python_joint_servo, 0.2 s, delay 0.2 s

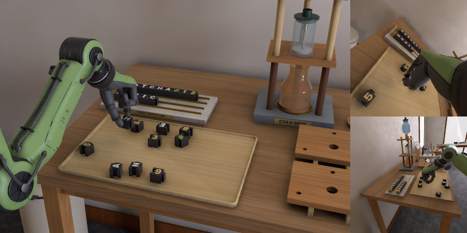R joints 9 6 118 -89 -9, 504 -205 69, 2 -19 -98, 99 11 0, 8, tips 15 31 124, 15 65 125, 6 44 66, -10 40 58. Torso joints 682. Base. Camera -246 -778 596, 76 44 -49, 50 -87 0
arm.servo_j([0.163, 0.101, 2.056, -1.558, -0.158])
arm.gripper.move(0.008)
arm.move_thumb(0.015, 0.031, 0.124)
arm.move_index(0.015, 0.065, 0.125)
arm.move_middle(0.006, 0.044, 0.066)
arm.move_ring(-0.010, 0.040, 0.058)
torso.move(0.682)
base.move(0.000, 0.000, 0.000)

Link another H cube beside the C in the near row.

arm.servo_j([0.466, 0.056, 1.596, -1.392, -0.238])
arm.gripper.move(0.000)
arm.move_thumb(0.017, 0.047, 0.119)
arm.move_index(0.018, 0.051, 0.121)
arm.move_middle(0.006, 0.045, 0.063)
arm.move_ring(-0.010, 0.041, 0.057)
